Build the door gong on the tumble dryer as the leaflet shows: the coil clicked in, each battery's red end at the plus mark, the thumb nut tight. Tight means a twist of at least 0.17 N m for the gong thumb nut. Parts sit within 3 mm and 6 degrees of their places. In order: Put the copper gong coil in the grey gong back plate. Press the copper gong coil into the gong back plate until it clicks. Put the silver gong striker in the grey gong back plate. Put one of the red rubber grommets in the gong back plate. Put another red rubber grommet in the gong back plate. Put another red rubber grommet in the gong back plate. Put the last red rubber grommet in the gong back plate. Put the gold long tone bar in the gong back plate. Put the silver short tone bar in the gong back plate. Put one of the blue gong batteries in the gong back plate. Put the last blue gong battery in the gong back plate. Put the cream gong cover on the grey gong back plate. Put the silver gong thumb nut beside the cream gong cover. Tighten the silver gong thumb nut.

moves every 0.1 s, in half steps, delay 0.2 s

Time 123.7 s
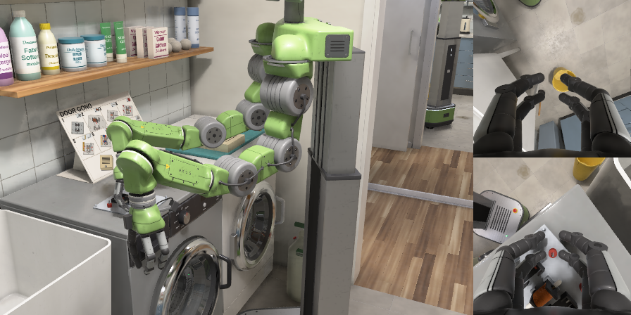C520 R415672615515594469411500455021t518482647i518519647m482518646r482482647e476623665 L448655502505600494561492421024t518520647i518480647m482480646r482520646e499620555

R502460502
R502476502
hold
R502498502
hold
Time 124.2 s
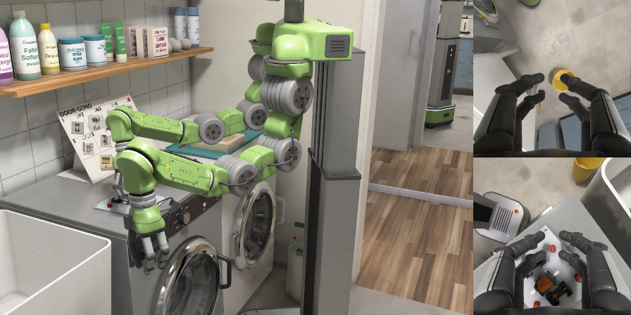C520 R415663615515594469411500455021t518482647i518519647m482518646r482482647e475620665 L448655502505600494561492421024t518520647i518480647m482480646r482520646e499620555

hold
R504494519500504500500t500499500i500501500m500501500r500499500
R508490539500506500500
R511486568500510500500t500499500
R512482590500514500500
R513480604500518498500
R514480610500518498500
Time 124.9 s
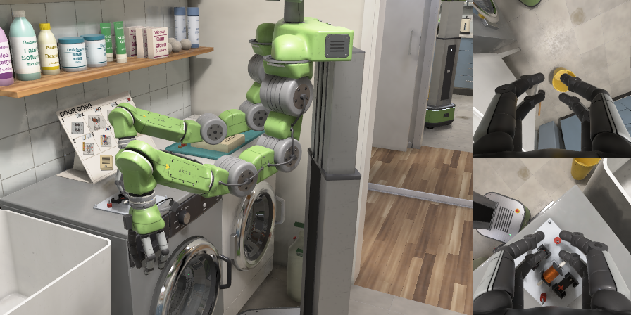C520 R416662623514594469409500459023t518481647i518520647m482519646r482481647e478621669 L448655502505600494561492421024t518520647i518480646m482480646r482520646e499620555

R514482612500518498500
R516486612502518498500
R516492612502518498500e528486541
R514496614502518498500
R514498614500518498500
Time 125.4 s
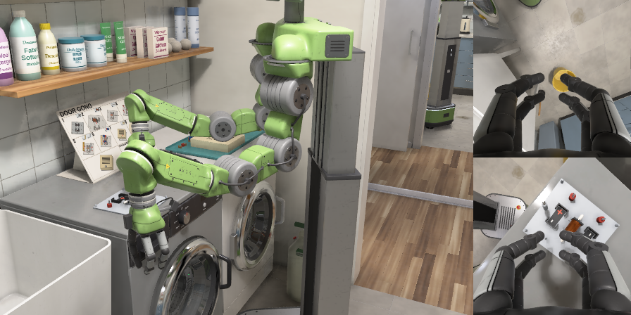C520 R419657651508594466403499475023t518481647i518520647m482519646r482481647e487622682 L448655503505600494561492421024t518520647i518480647m482480646r482520646e498620555

R516502614500518500500
R516502614502518500500
R514500614502518498500
R514500614502518498500
R516502614502518498500
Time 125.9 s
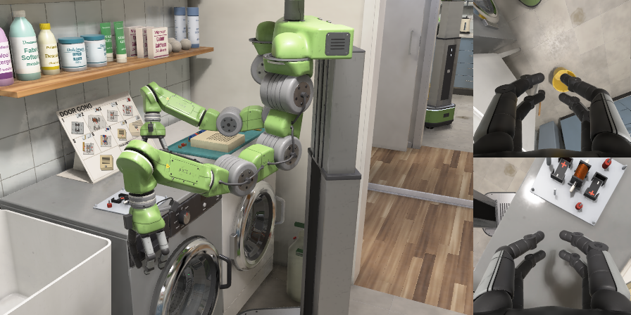C520 R422656678503594465400499490023t518481647i518520647m482519646r482481647e494621692 L448655503505600494561492421024t518520647i518480646m482480646r482520646e498620555

R516502614502518500500
R516502614500520500500
R516502612500520500500
R514500612502518500500
R514500612502518500500
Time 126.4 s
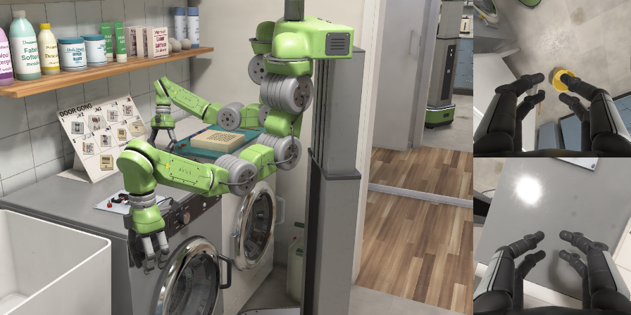C520 R426657708497594465400500507023t518481647i518520647m482519646r482481647e496618702 L448655503505600494561492421024t518520647i518480647m482480646r482520646e498620555

R516502612502518498500
R516502612502518498500
R514504612502518500500
R514508610502520502500
R515512608502520500500
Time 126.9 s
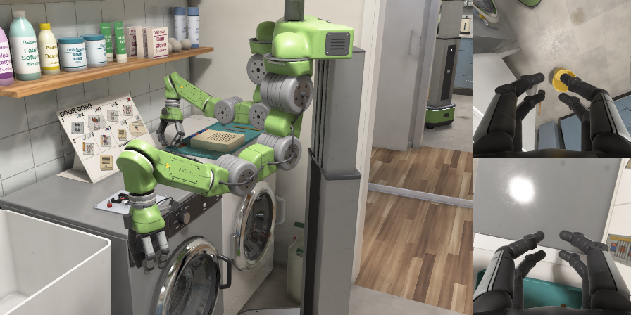C520 R430658741492594466403501526023t518481647i518520647m482519646r482481647e493615715 L448655503505600494561492421024t518520647i518480647m482480646r482520646e498620555

R515514606502518500500
R513518600502516500500
R512518590504516502500
R510516577504514502500
R509512563502512500500
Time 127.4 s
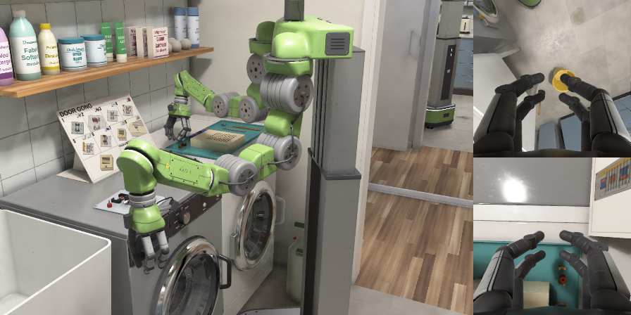C520 R433661768487594467409501540023t518481647i518520647m482519646r482481647e490614732 L448655503505600494561492421024t518520647i518480647m482480646r482520646e498620555

R507508551502510500500
R506506537
R503504525502504502500
R503502512
R502500502502502500500
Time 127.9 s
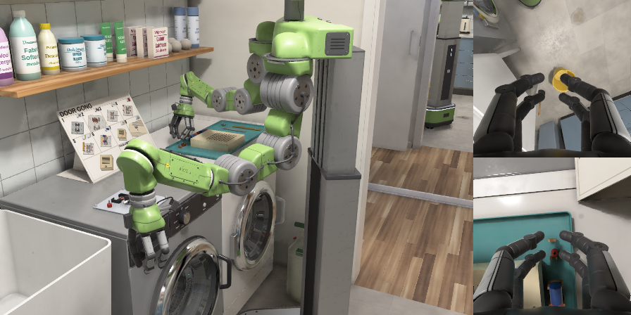C520 R435665786484594469413501550023t518481647i518520647m482519646r482481647e489611742 L448655503505600494561492421024t518520647i518480647m482480646r482520646e498620555

hold
hold
hold
hold
R502498500
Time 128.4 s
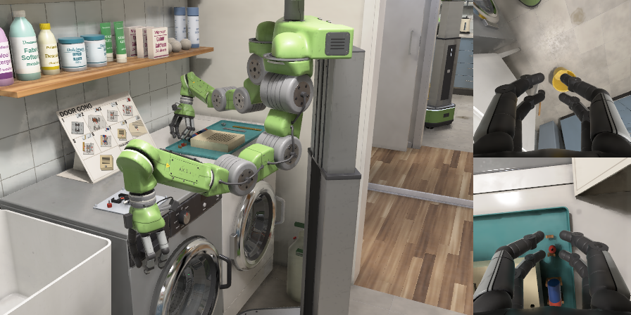C520 R435666788483594470414501551023t518481647i518520647m482519646r482481647e489611743 L448655503505600494561492421024t518520647i518480647m482480646r482520646e498620555

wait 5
R502496496
R503496494
hold
hold
hold
R500510500500504500500
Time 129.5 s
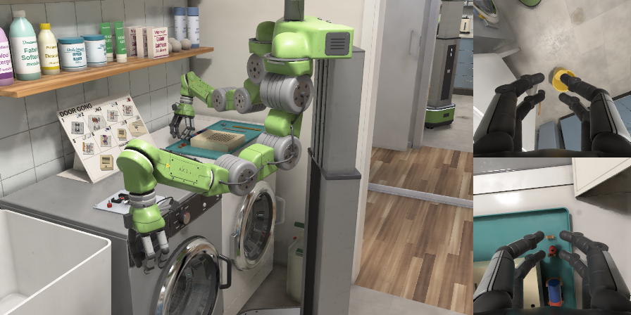C520 R435665788483594470414500551023t518481647i518520647m482519646r482481647e489612743 L448655503505600494561492421024t518520647i518480647m482480646r482520646e498620555

R500520500500510500500e502528498
R500528498500514500500e505532492
R500532498500514500500
R500524500502508502500
R502518498
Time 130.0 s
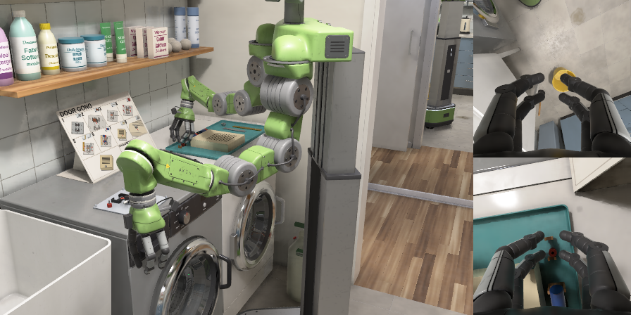C520 R434670788481594471418501558023t518481647i518520647m482519646r482481647e490616742 L448655503505600494561492421024t518520647i518480647m482480646r482520646e498620555

R502508498
hold
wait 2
Rt500505500i500494500m500496500r500504500
R502500498
Rt500505500i500494500m500496500
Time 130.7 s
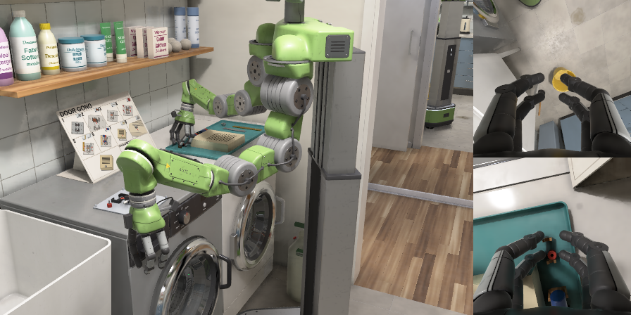C520 R434673788480594473420500560023t518481647i518520647m482519646r482480646e490618742 L448655503505600494561492421024t518520647i518480647m482480646r482520646e498620555

R502500500500500500500m500496500r500505500
Ri500498499m500499500r500502500
Rt500505498i500493497m500494498r500508497
Rt500508497i500488495m500489496r500513495
Rt500510496i500486494m500486494r500516494
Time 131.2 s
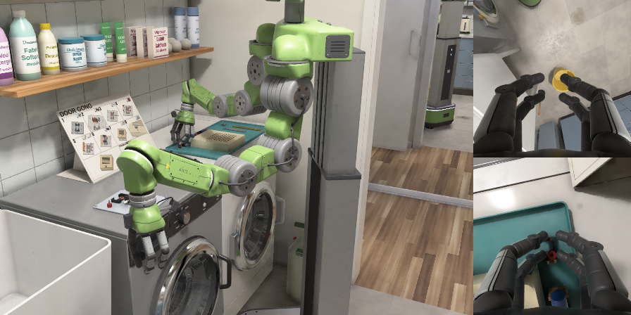C520 R434673788480594473420500560011t518487647i518513647m482514646r482482647e490618742 L448655503505600494561492421024t518520647i518480647m482480646r482520646e498620555

Rr500513495
Rt500495502i500508503m500501501r500501501
Rt500494502
Rm500501502r500501502
R502496498
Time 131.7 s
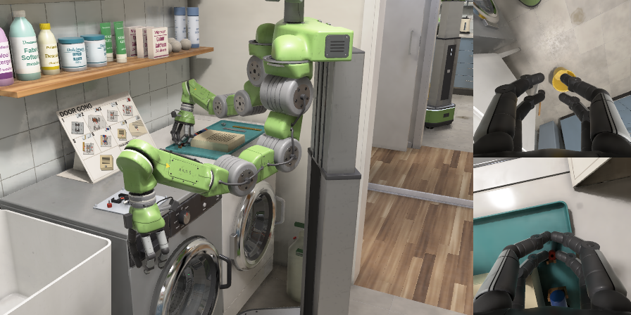C520 R434673788480594473420500560000t518493644i518505643m482512645r482487645e490618742 L448655503505600494561492421024t518520647i518480647m482480646r482520646e498620555

R502482498
R500464496r500502500
R500456484500494500500m500498499r500502499
R499460468500484500500m500497499
R498476443500470500500
